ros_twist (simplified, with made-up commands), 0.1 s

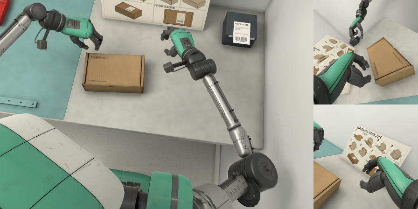R 608 -148 929, 30 42 -85, 86 26 43, 30, tips 15 24 124, 23 69 125, 6 70 125, -10 40 66, -22 39 60. L 570 118 912, 2 -17 -98, -17 97 -18, 22, tips 15 -28 124, 24 -66 125, 6 -65 125, -10 -40 66, -21 -39 59. Base. Camera 49 -169 1829, 34 2 -94, 14 -99 3

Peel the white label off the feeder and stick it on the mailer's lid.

right_twist: {linear: {x: 0.107, y: -0.319, z: -0.031}, angular: {x: 0.02, y: -0.79, z: -0.59}}
right_gripper: {position: 0.030}
right_thumb: {thumb_x: 0.000, thumb_y: 0.000, thumb_z: 0.000}
right_index: {index_x: 0.000, index_y: 0.000, index_z: 0.000}
right_middle: {middle_x: 0.000, middle_y: 0.000, middle_z: 0.000}
right_ring: {ring_x: 0.000, ring_y: 0.000, ring_z: 0.000}
right_little: {little_x: 0.000, little_y: 0.000, little_z: 0.000}
left_twist: {linear: {x: 0.000, y: 0.000, z: 0.000}, angular: {x: 0.00, y: 0.00, z: 0.00}}
left_gripper: {position: 0.022}
left_thumb: {thumb_x: 0.000, thumb_y: 0.000, thumb_z: 0.000}
left_index: {index_x: 0.000, index_y: 0.000, index_z: 0.000}
left_middle: {middle_x: 0.000, middle_y: 0.000, middle_z: 0.000}
left_ring: {ring_x: 0.000, ring_y: 0.000, ring_z: 0.000}
left_little: {little_x: 0.000, little_y: 0.000, little_z: 0.000}
cmd_vel: {linear: {x: 0.000, y: 0.000}, angular: {z: 0.00}}
